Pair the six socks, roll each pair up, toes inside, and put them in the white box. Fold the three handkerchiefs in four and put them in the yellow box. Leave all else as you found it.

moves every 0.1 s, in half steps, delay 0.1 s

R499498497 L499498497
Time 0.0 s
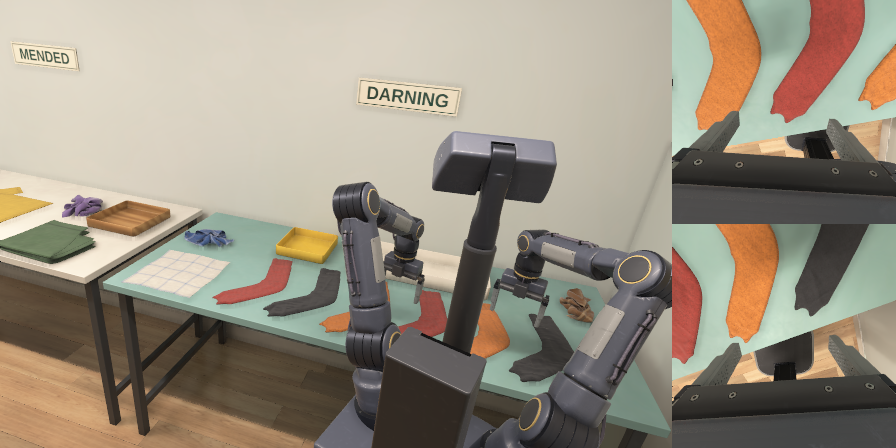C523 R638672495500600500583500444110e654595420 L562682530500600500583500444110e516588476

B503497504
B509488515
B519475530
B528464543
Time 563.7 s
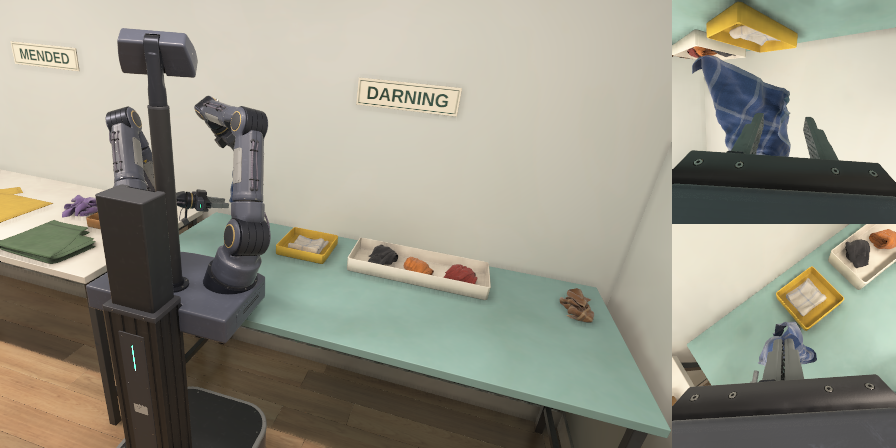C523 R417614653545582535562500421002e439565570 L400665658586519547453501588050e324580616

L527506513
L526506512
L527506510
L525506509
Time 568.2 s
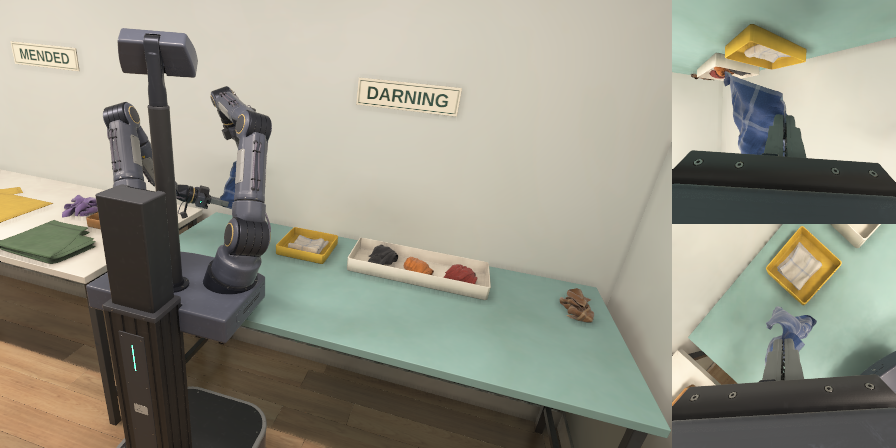C523 R418613655527595518549502413002e441569577 L400664656588532535464498593002e324575610

R502498497491512518500 L477488487495510511500
R502500497491510518500 L479488489496510509500
R501498496491510518500 L479488489496510509500
R499498494490512520500 L479488489496510509500
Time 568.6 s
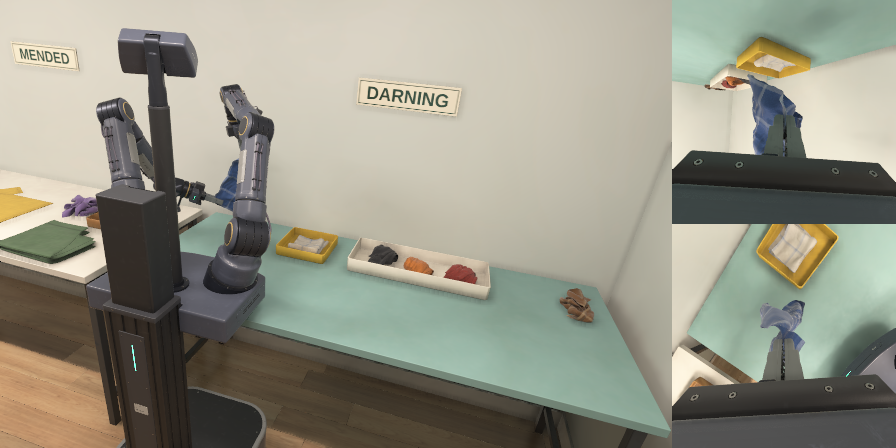C523 R418612655516598509541501409002e442571581 L395662654587540528470499595002e323571603

R500500493492514519500 L476486489497510512500
R498502492495514518500 L473486490499510516500
R499504490495514518500 L469484492498512518500
R498506489497512519500 L468482494498512518500
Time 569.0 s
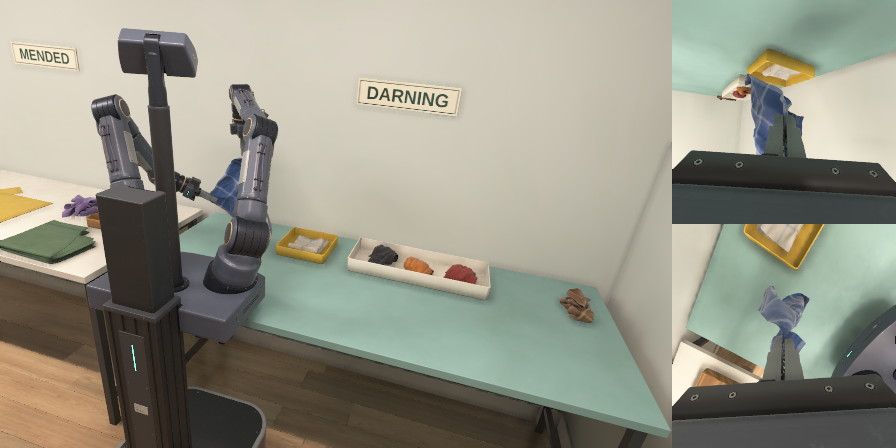C523 R418613655503600502533501405002e445573583 L390660652585548521477499597002e322568597

R498506489497514519500 L466482497498512518500
R497508486497514519500 L466482497499512516500
R497508486497514519500 L463482498499512516500
R497510486497514519500 L463482498498512518500
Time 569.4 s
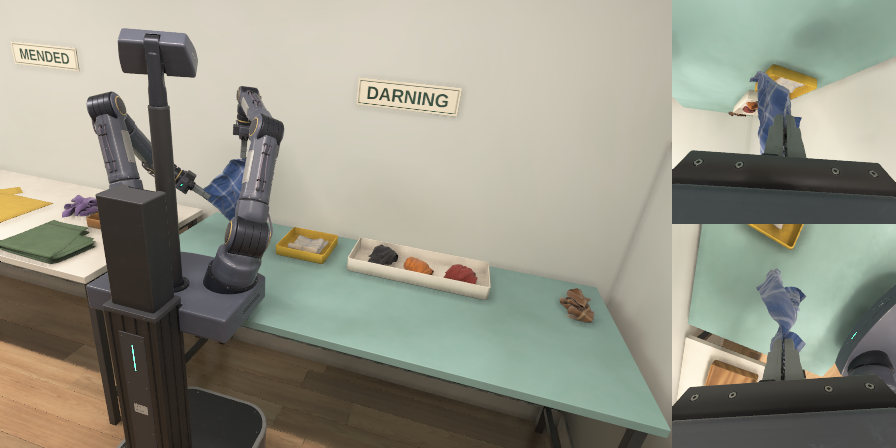C523 R417614653489599500523502403002e451572581 L383656652580558513485498599002e322565591

R495510485497514519500 L462480499498512518500
R495512485497514519500 L464480500498512518500
R495512485495514518500 L464480500498512518500
R494510487495514518500 L467480500498512518500
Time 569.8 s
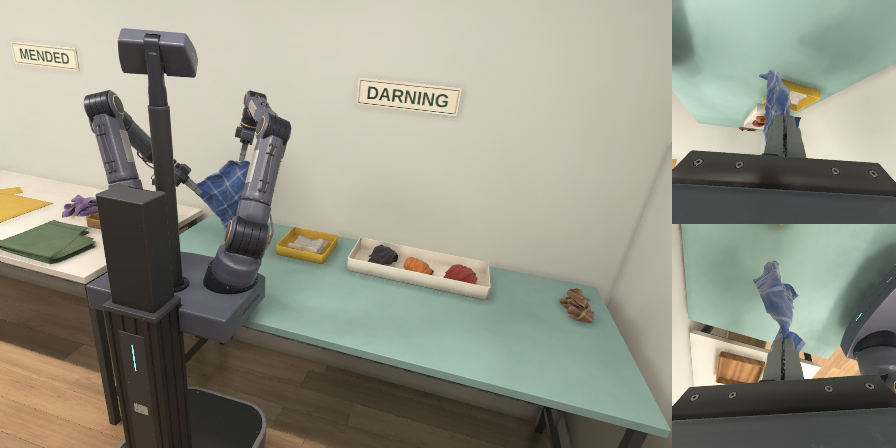C523 R416617650475597499513502401002e456570577 L375653652573568505494498600002e322564588

R493510488497514519500 L468482498499512516500
R493512488500514519500 L471482497501512517500
R491518485501514517500 L471482497501512520500
R490522482502514516500 L472482499501512520500
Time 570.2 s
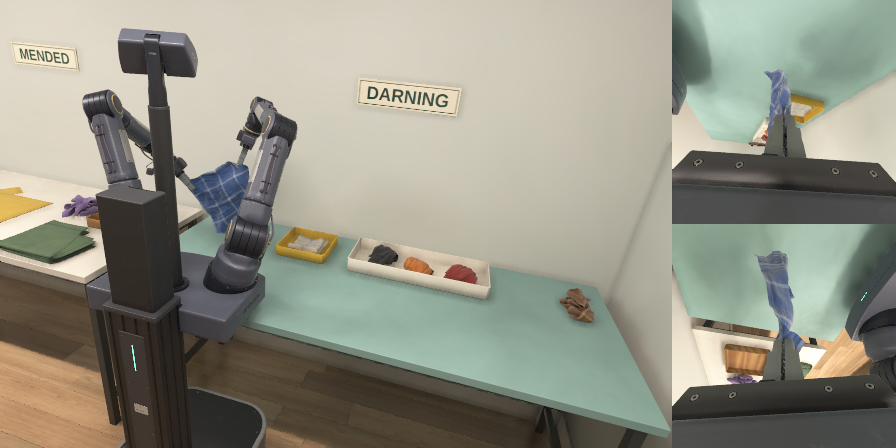C523 R415620648462593500502501400002e461569574 L368649652564577499503499600002e323563586

R489524481502514516500 L471482500504512519500
R488526482502514516500 L472484499504512519500
R486528481503514514500 L472484499503512521500
R485530478501514513500 L474484500503512521500
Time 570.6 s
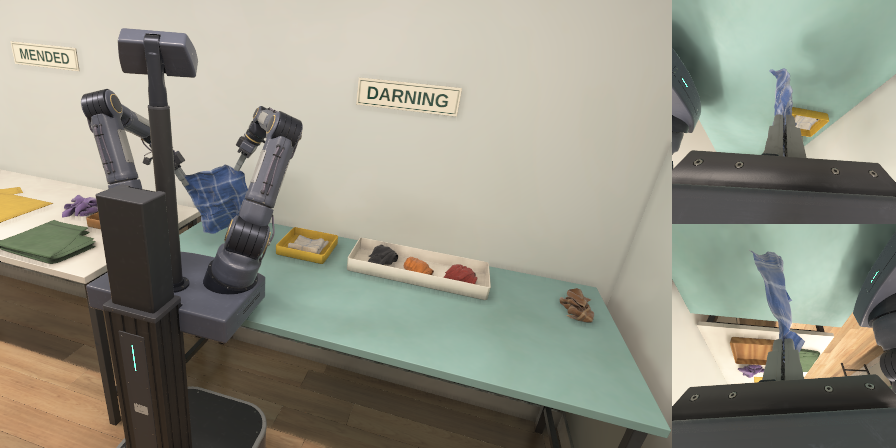C523 R412625645453588505492501400002e465567568 L362645652552585496512498599002e323563584

R485530478501514513500 L476484501504512519500
R485530478502514516500 L477484499504512519500
R485530478503514514500 L477484499502512518500
R485530478501514513500 L477484499502512518500
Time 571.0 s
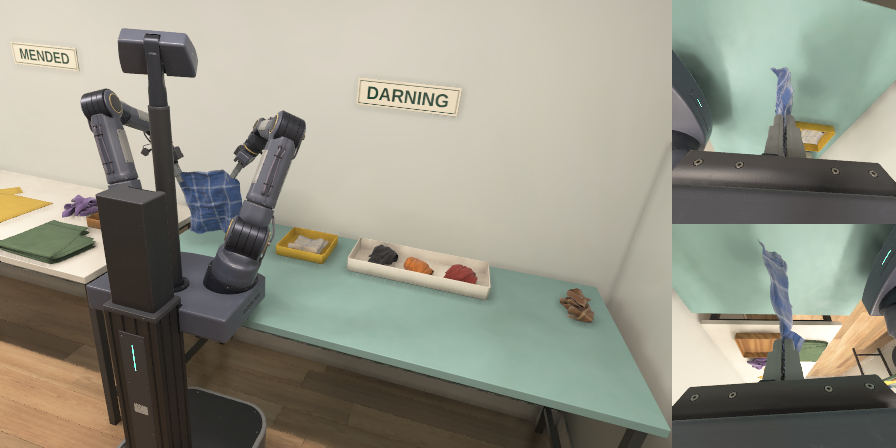C523 R409632641445583511482501402002e468566563 L356642653539592494520498598002e323562583

R485532478501512513500 L477484499502510518500
R489530481502512511500 L481486500503508517500
R493518486503508507500 L489490498502506511500
R497504493501502503500
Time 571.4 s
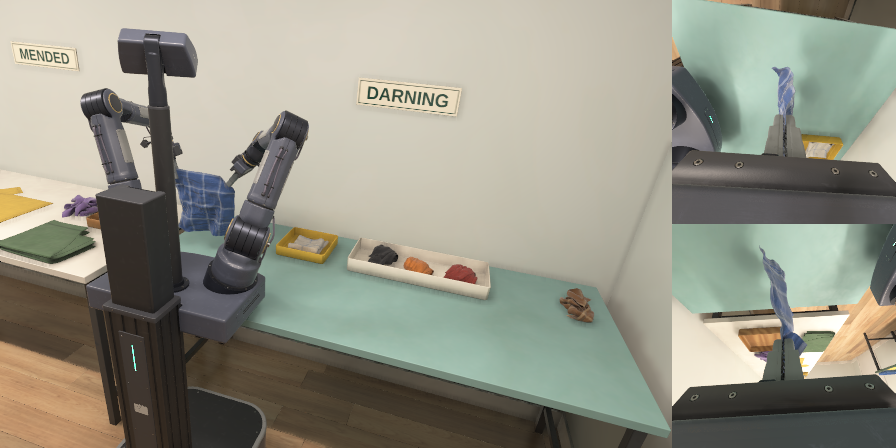C523 R406638637439577517473500404002e470565559 L352640653526596493528500596002e324562583

hold
hold
hold
hold
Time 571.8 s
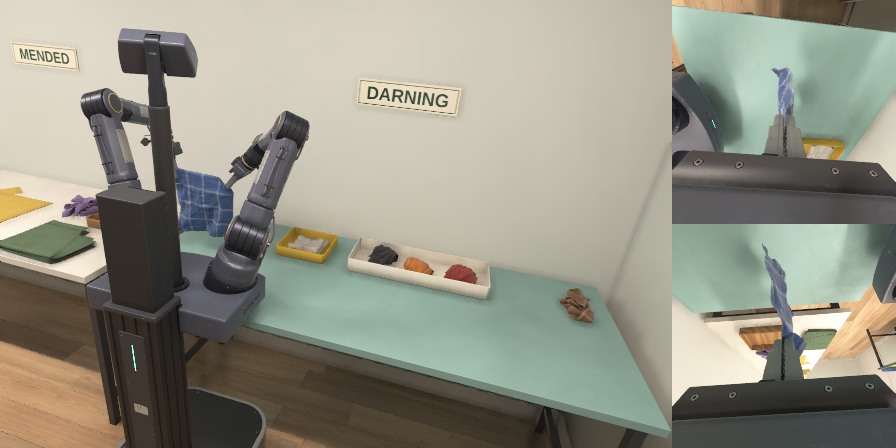C523 R405639637438576518472500404002e470565559 L351639653524597493529500596002e324562583

hold
hold
hold
hold
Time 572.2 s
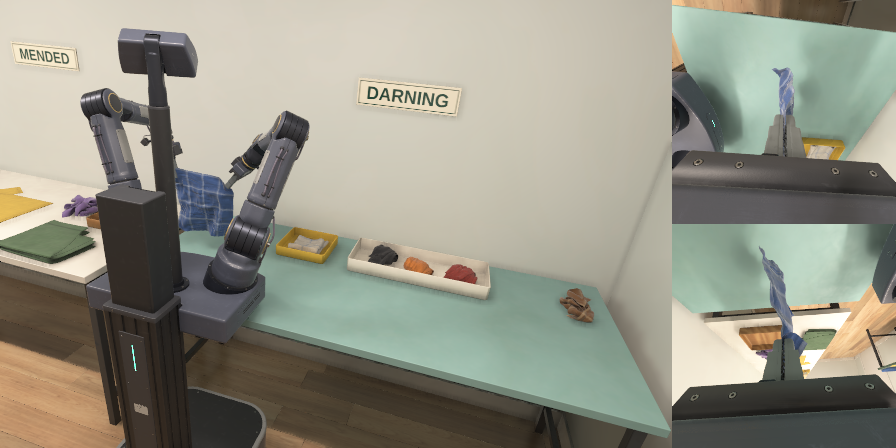C523 R405639637438577518472500404002e470565559 L351639653524597493529500596002e324562582

hold
hold
hold
hold
hold
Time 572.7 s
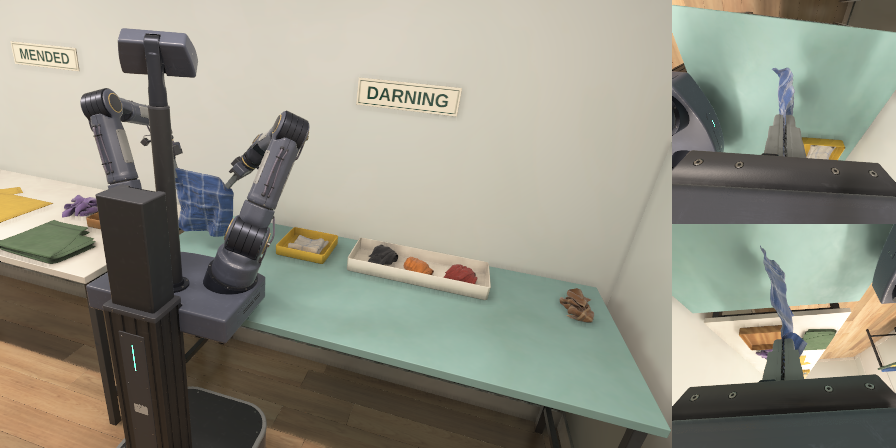C523 R405639637438577518472500404002e470565559 L351639653524597493529500596002e324562582

hold
hold
R502516501 L502514501
R502532504 L501530506
R503540509 L503538509
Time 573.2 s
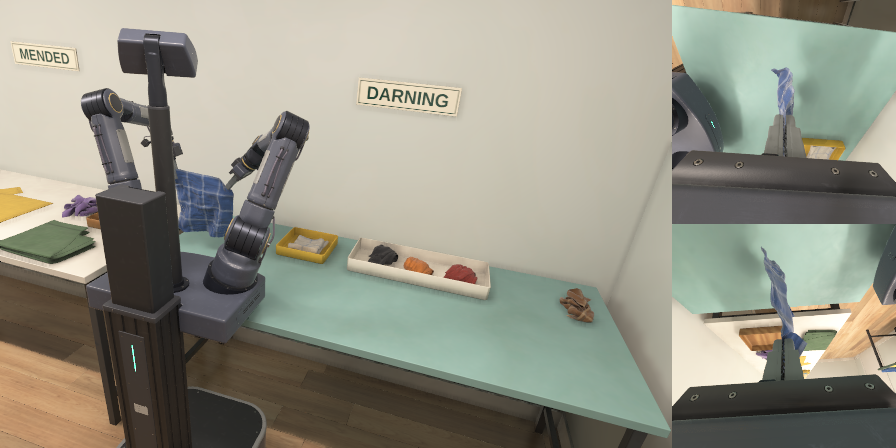C523 R405641637438577518472500404002e471565560 L351641653524597493529500596002e324562583

R506538513 L504538512
R506536516 L506536516
R507532519500502500500 L507534519501500498500
R508528524e509518534 L508528524
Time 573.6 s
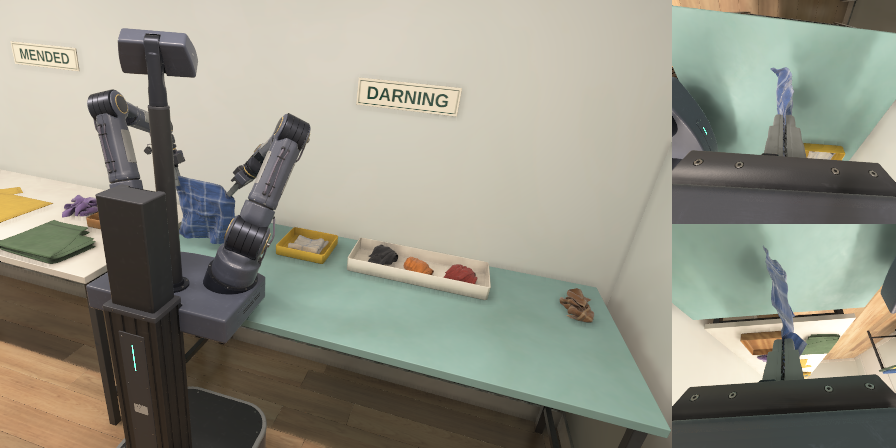C523 R406649641438577518472500404002e471568566 L352649657525597493529500596002e325563588

R510526528e509520534 L509524527
R511524531e504522534 L511522531
R511522531e501520532 L511522531
R511520531e501520532 L511520531
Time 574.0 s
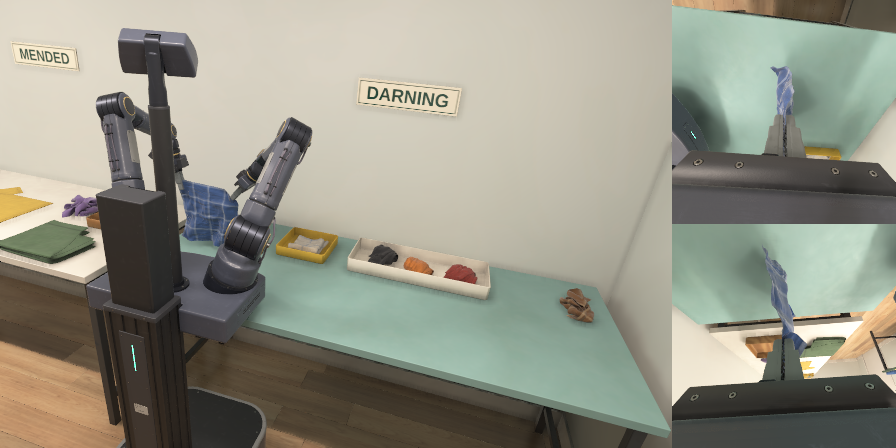C523 R408655647438576518471500404002e472572572 L354655663525597493529500596002e328566595

R511518531e502520530 L511518531
R512520529 L511520531
R511520531 L511520531
R511522531 L511520531
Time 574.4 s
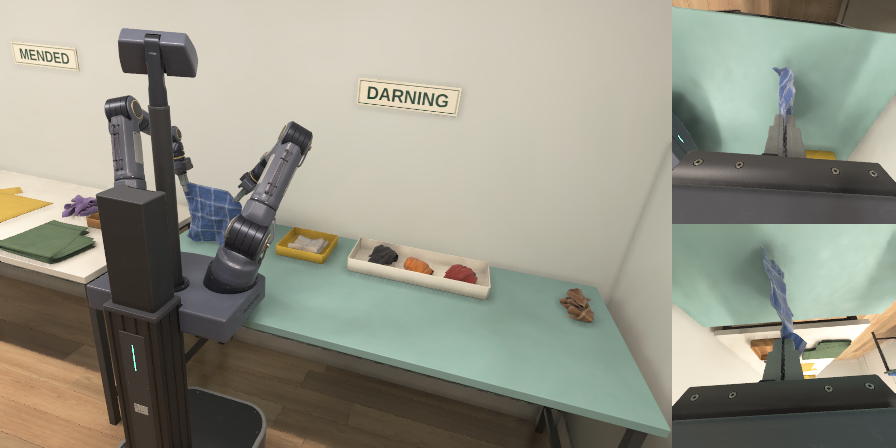C523 R410659654438577518471500404002e472576579 L356659670525597493529500596002e330569603

R511520531 L510520533
R511520531 L511520531
R511520531 L511520531
R512520532 L511520531
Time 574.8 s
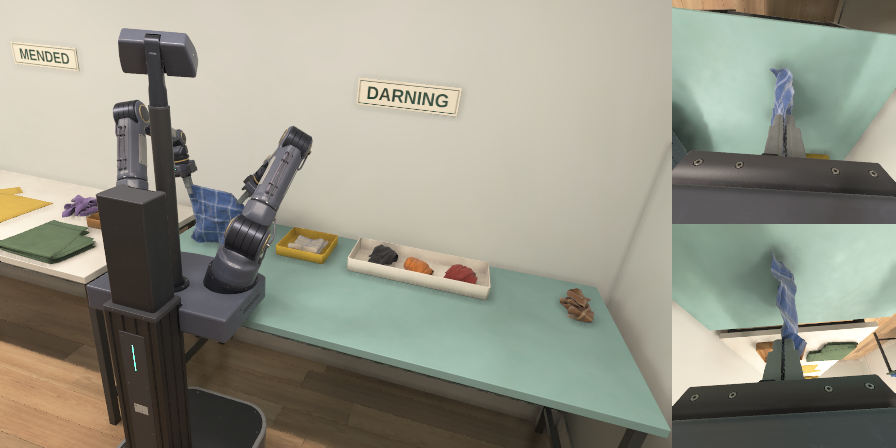C523 R412664661438577518471500404002e472581585 L358664677525597493529500596002e333573610

R511518534 L510520533
R511518534 L511518534
R511520531 L511518534
R511520531 L511518531
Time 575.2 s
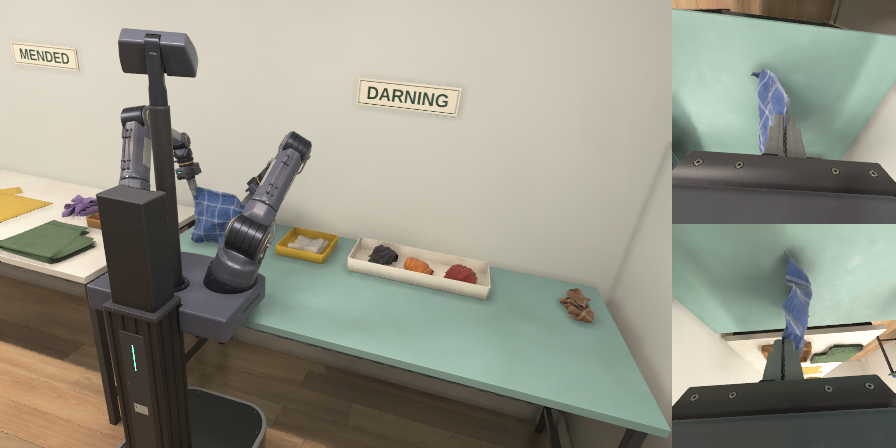C523 R414668668438577518472500404002e472586590 L360668685525597493529500596002e335578617

R512518532 L511518531
R511518534 L510518533
R512518532 L511516534
R511516534 L511514534
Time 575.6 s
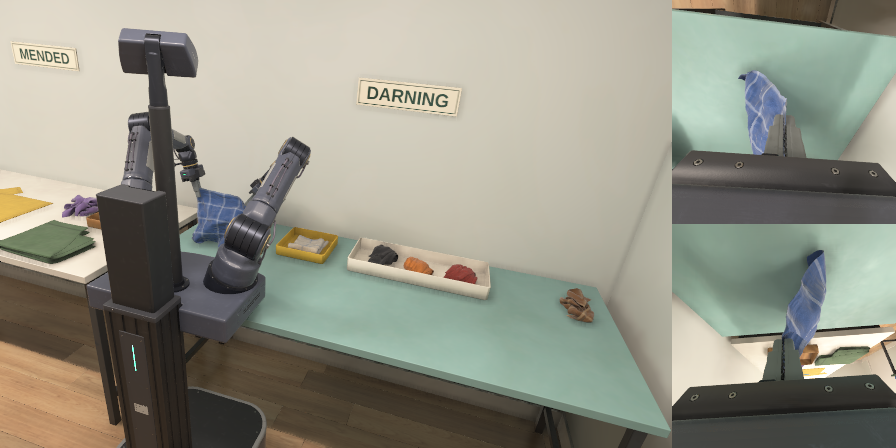C523 R417672676438577518471500404002e471592596 L362672692525597493529500596002e338584623

R511514534 L511514534
R511514534 L511514534
R511514534 L511514534
R511514534 L511514534
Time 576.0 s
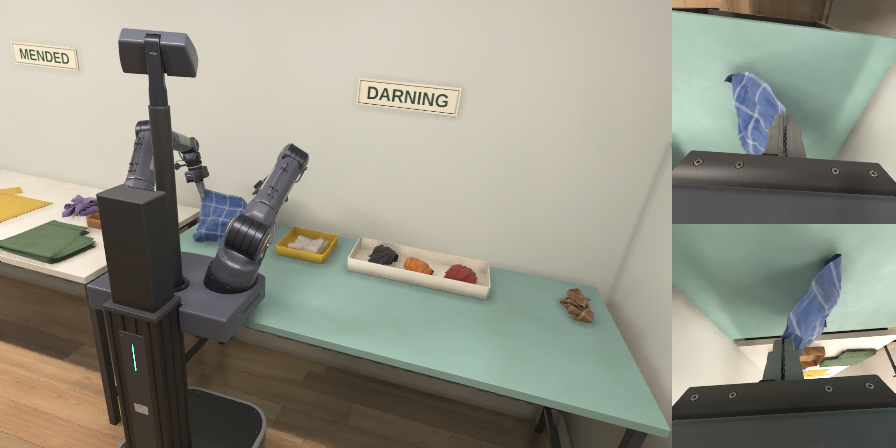C523 R419676683438577518471500404002e469598601 L365676699525597493529500596002e341591629

R511516534 L511516534
R512518532 L511518531
R511518531 L511518531
R510522528503500499500 L510522528503500499500
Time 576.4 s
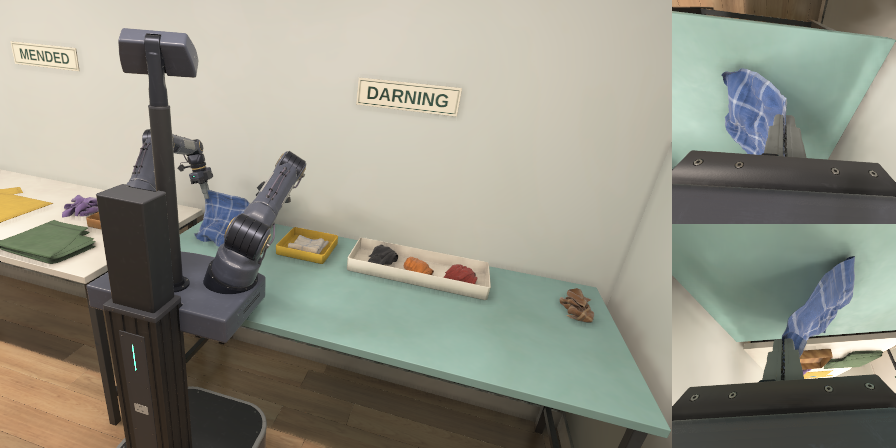C523 R421680691438577518471500404002e467606606 L367680707525597493529500596002e343599635

R508528524506500499500 L510528525506500499500
R508532520507500497500 L507532519507500497500
R506530516509500497500 L505532515508498498500
R505522508 L502520508
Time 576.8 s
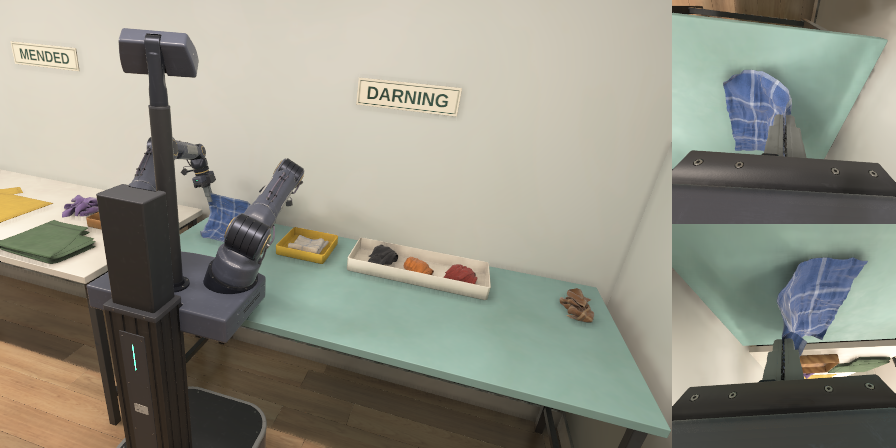C523 R423686696439577520472503404002e466614610 L369686712526596496529496596002e345607639

L502506501503500499500
hold
hold
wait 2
R496502488506502494500 L498504489508500498500
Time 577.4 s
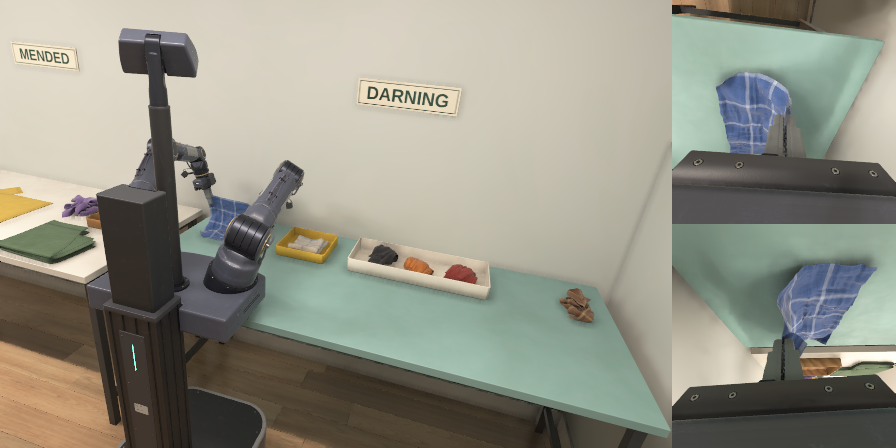C523 R423688697440577522472505404002e466616610 L369688713527596498528494596002e345608639

R494508477514502490500 L496508481515500495500
R494508470518502488500 L496508473518500495500
R495508471517500489500 L495510475518500495500
R494510472514500490500 L496512476517500497500
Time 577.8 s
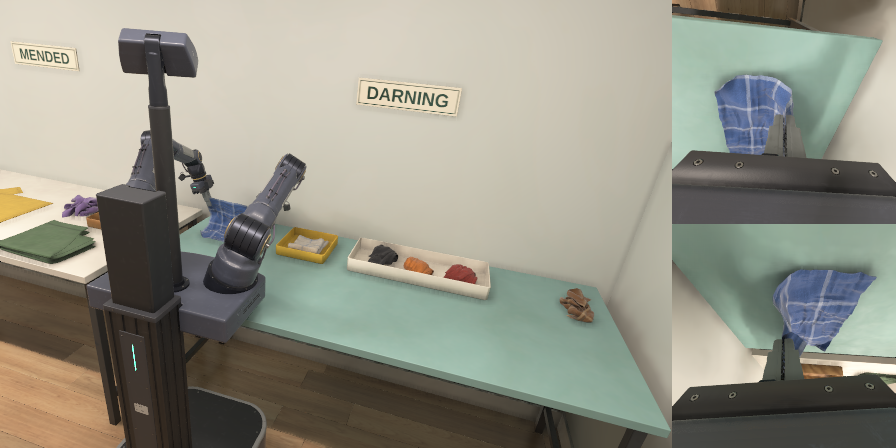C523 R422690693445578530471516406002e468609607 L368690710529595507528484595002e342601636

R494512472514502490500 L495510478515500495500
R494512472514502490500 L496510476515502495500
R494510472513502492500 L496510476515500495500
R494510472513500492500 L496512476514500497500
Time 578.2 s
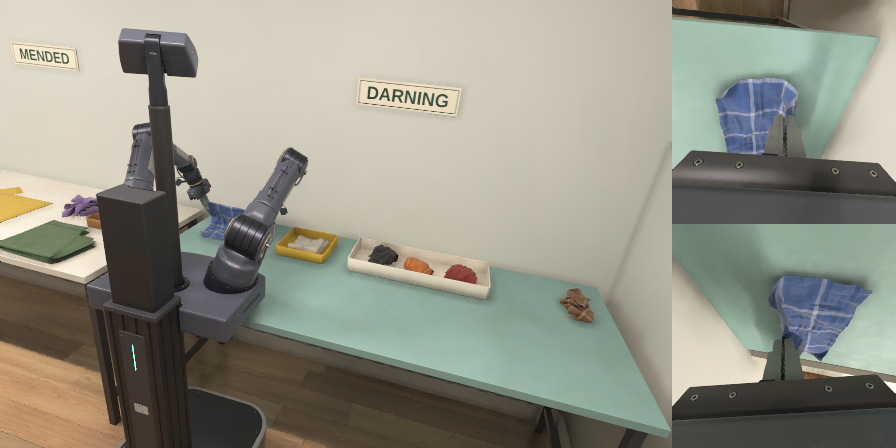C523 R421692688451578538472527408002e469603603 L367693705532593518528473592002e337594631

R494512472513500492500 L496512476512500496500
R494512472510502492500 L495512478512500496500
R494514472510502492500 L495512478513500494500
R496514473513502492500 L495512478515500495500
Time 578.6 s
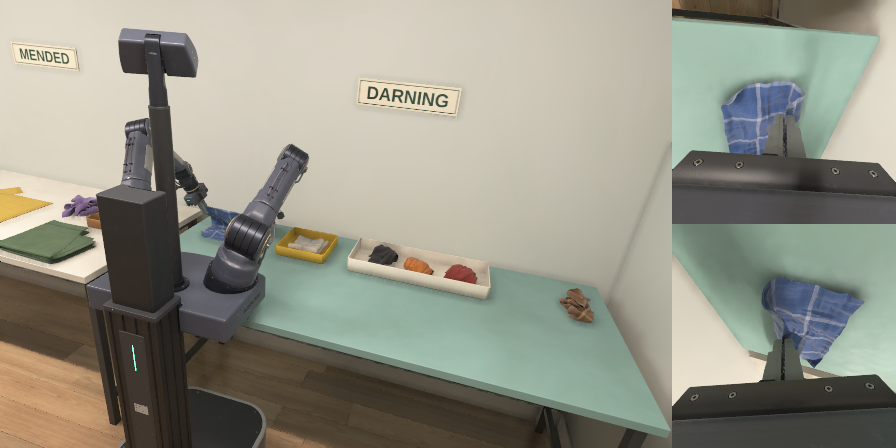C523 R419695682456578545473536411002e470599601 L366695701535590526527464589002e332591628

R496516473513502492500 L495514478514500497500
R498516475512502493500 L497514479511500498500
R496518476510502495500 L497516479512500496500
R496518476510502495500 L497518479512500496500
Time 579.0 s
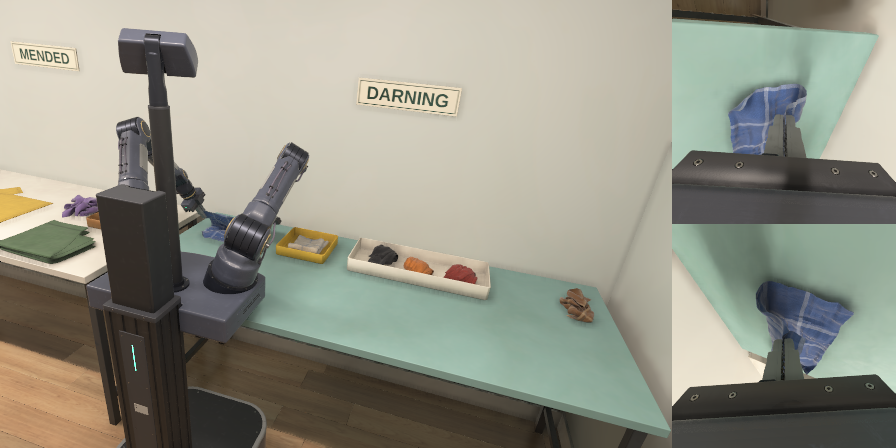C523 R418699677460575552474546415002e470597600 L365699697537586534526455585002e326590626

R496518476510502492500 L497520479512500496500
R495518478510502492500 L497520479512500496500
R495520478512502493500 L496520481512500496500
R497522479512502493500 L496520481511500498500
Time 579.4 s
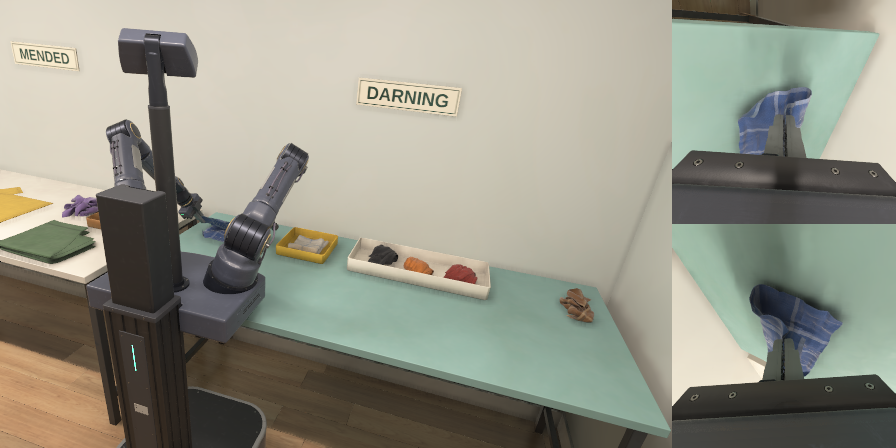C523 R417703673465573558476553419002e469598601 L365703693539582542524447581002e317594625

R497522479510502495500 L498522482509500497500
R497524479509502494500e490514512 L498522482509500497500
R496524481509502494500e486516515 L497524483509500497500
R497524483509502494500e486518515 L498524484511500498500
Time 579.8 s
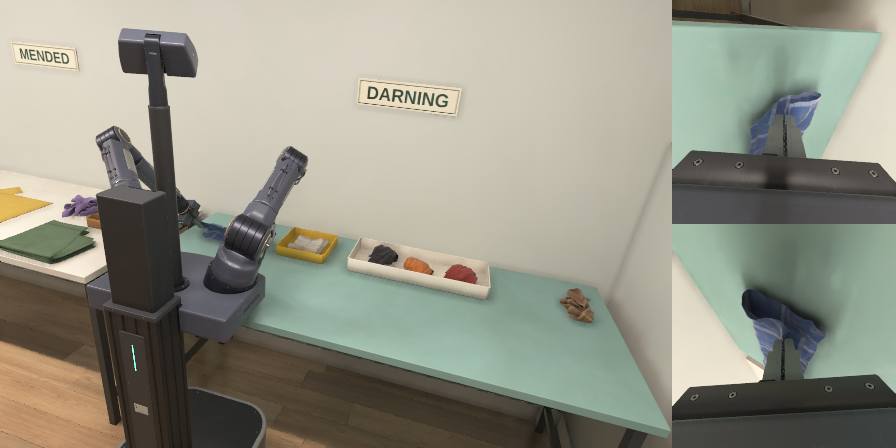C523 R416708669469570564477560423002e469601603 L364708690541578548523441577002e308600625

R498524484508502495500e491522513 L499522487511500498500
R500514488507502497500e495514508 L499514490
hold
hold
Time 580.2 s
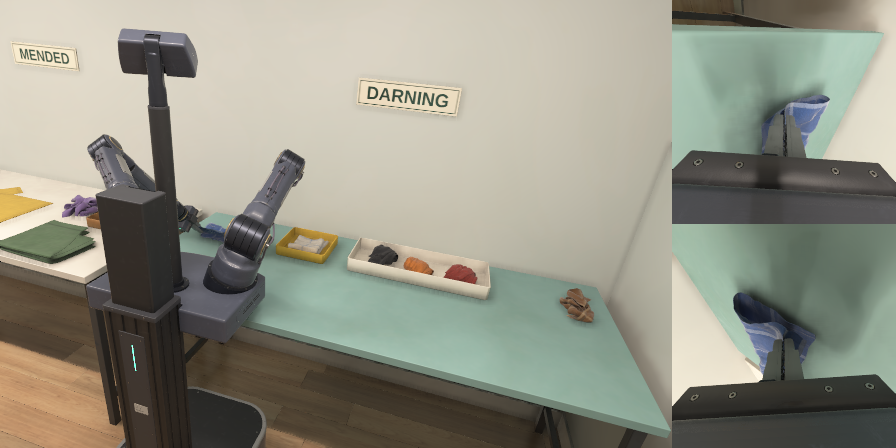C523 R416712667472568568478564427002e467605605 L363712688542574552522436574002e300608624

hold
hold
R499500494 L506498499
R499500490500498500500 L513500499
R499500487 L516502498501500498500
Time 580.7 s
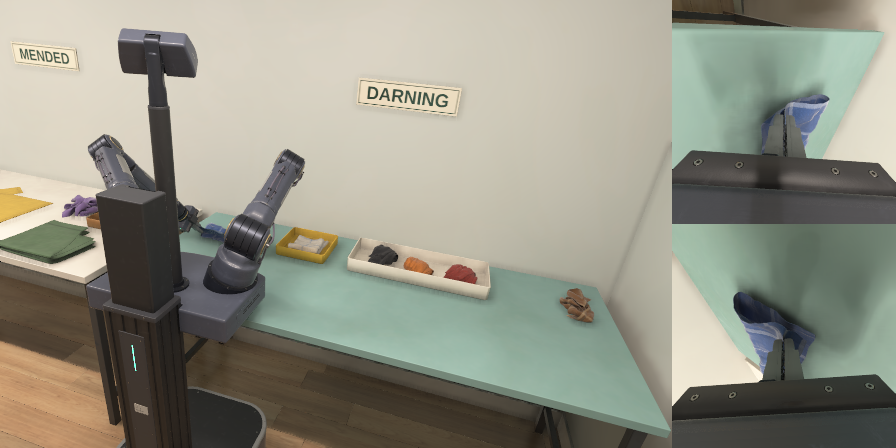C523 R416712666471568568478564427002e467605605 L364712688542574552522436574002e301608624

R500500488 L516502498
hold
hold
hold
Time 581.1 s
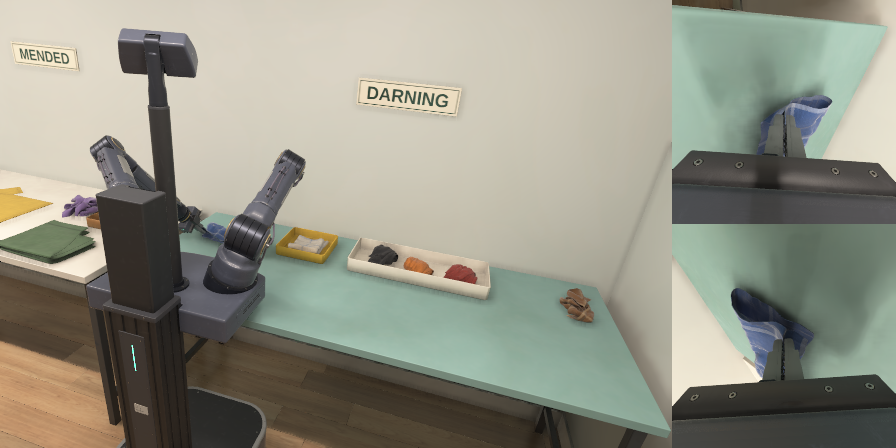C523 R416712665471568568478564426002e467605605 L366713688543574552522436574002e301610625

hold
R501494503500500500527 L503494502500500500526
R503488507 L506490506
R505486510 L506488509502500501500
R503488509 L505488508
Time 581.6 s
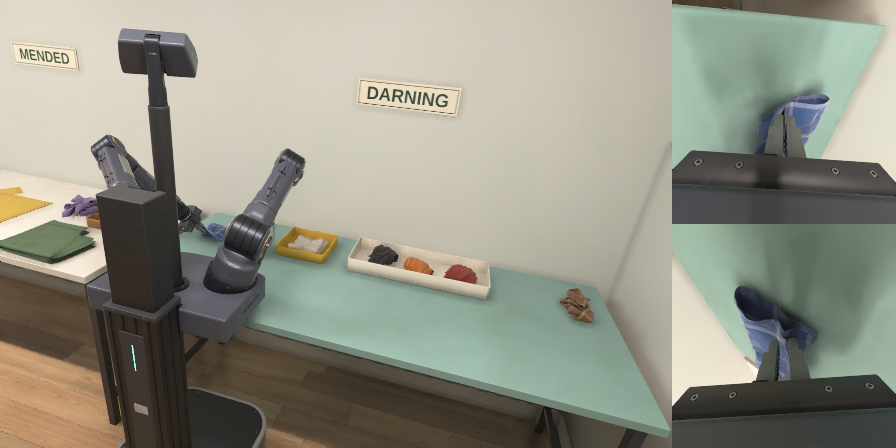C523 R416711666471568567478564426018e467604605 L367712689543574552522436574002e302609626

R502492504 L504492505
hold
L501498498
R501498498
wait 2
R499498483 L495496482
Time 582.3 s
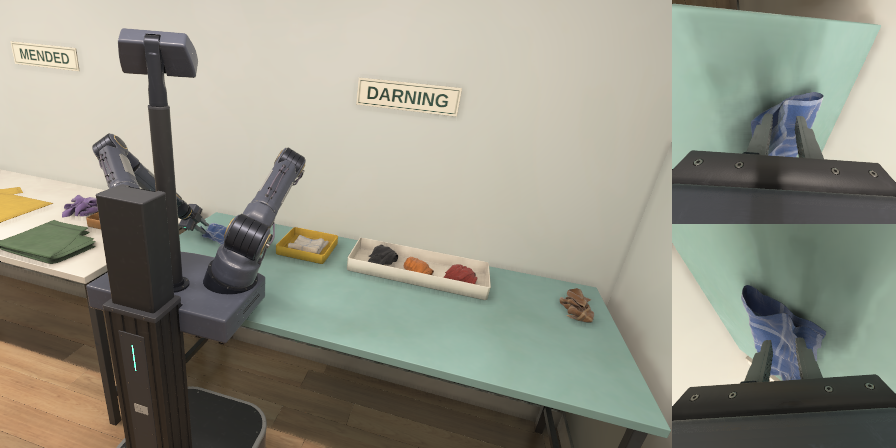C523 R416710667471568567478564426029e467603604 L367711690543574552522435573028e304608626

R499496466 L488494468499500502500
R497494457 L482492462
R499492458497500498500 L482492462496500502500
R499490461489500495500 L478490464489500502500
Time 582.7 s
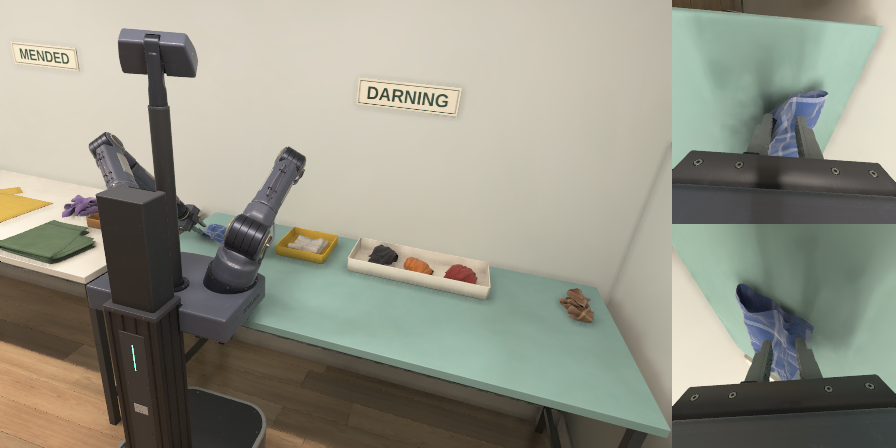C523 R416709662471568568478564426029e467602604 L365710686542574552522436574028e301606623

R501484465481500492500 L476486467483500503500
R504476469475500491500 L475478472480500506500
R502470475475498491500 L477474477480502508500
R501472484479492489500 L483474489482506510500
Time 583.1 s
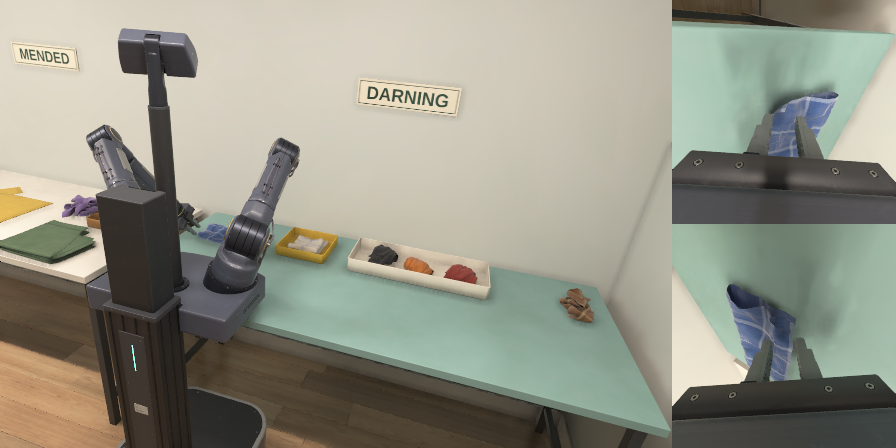C523 R416707655475577559481556419029e461592599 L360708679540580544524445580028e304597620

R501478491483484486500 L489480495485512512500
R498480499484480485500 L488480500487516513500
R497480501485480486500 L487480501488518511500
R495478504485478486500 L483478503488518511500
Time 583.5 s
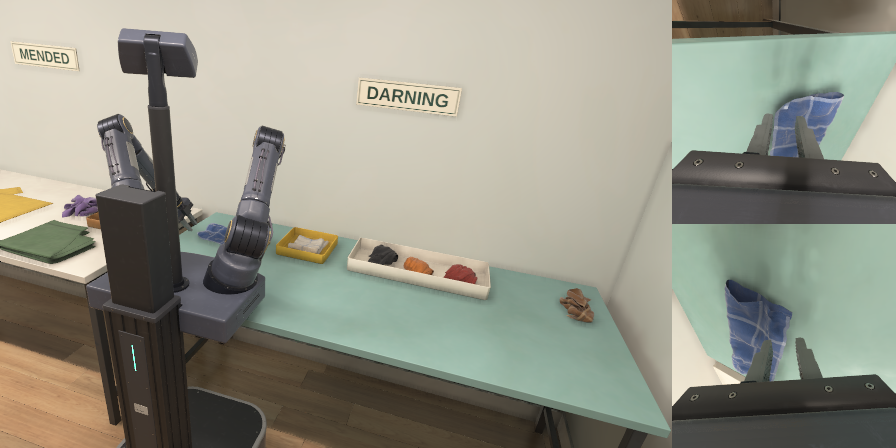C523 R416702653477586545494545411029e448582593 L357703678536588531534456583028e315587619

R496478507487478484500 L481476504488518514500
R495476508487478484500 L478474507488518514500
R492476509485478486500 L477472506487518513500
R491474513485478486500 L476472508488518511500
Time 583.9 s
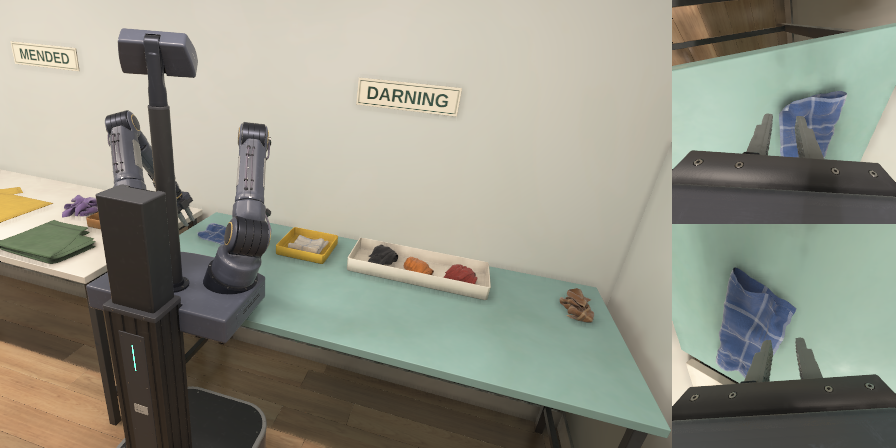C523 R414697655481592533513536407029e437579590 L353698679532593519548467581028e321584619

R492474516485480486500 L475472510488518511500
R492474516485482486500 L473472511490516512500
R492474519487482487500 L473470511490516512500
R492476519489482488500 L475470510491516511500
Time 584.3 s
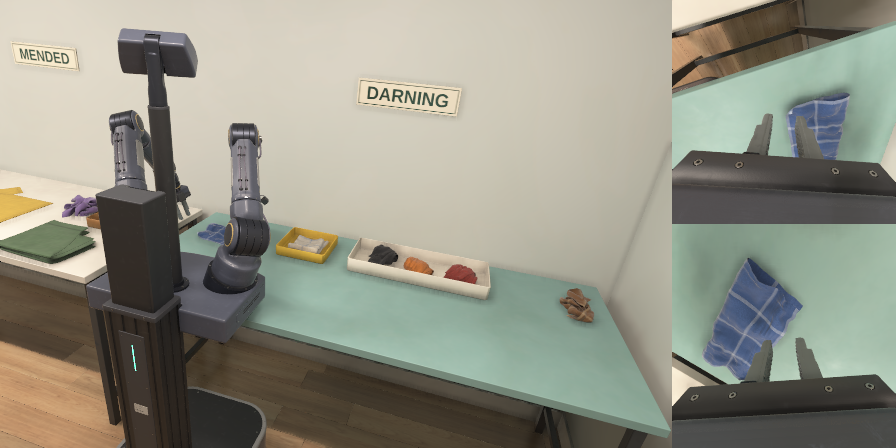C523 R412692658487597520529524407029e430580590 L347693682526596507560478577028e324583619

R491476521489482488500 L475472510491514511500
R490476522489482488500 L473470511491514511500
R490476522490484489500 L476472511490512508500
R495484511494490494500 L484482506494508506500
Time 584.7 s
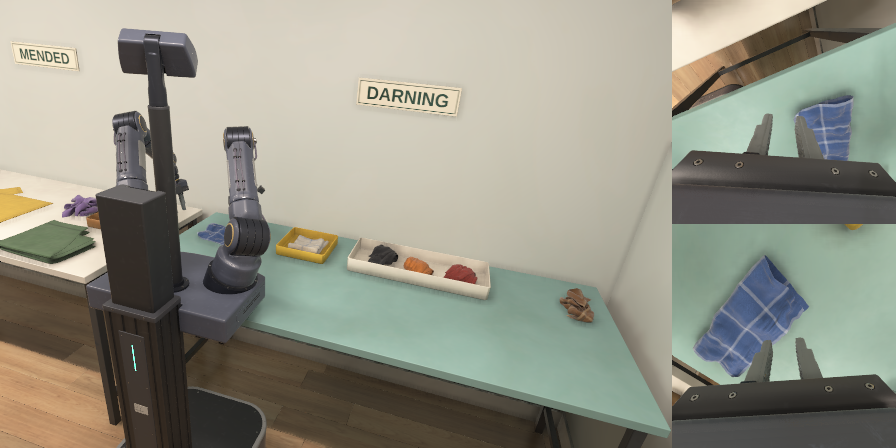C523 R410687663494599511543512411029e425584593 L341687684519598498569488571028e326584621

hold
hold
R501498498
hold
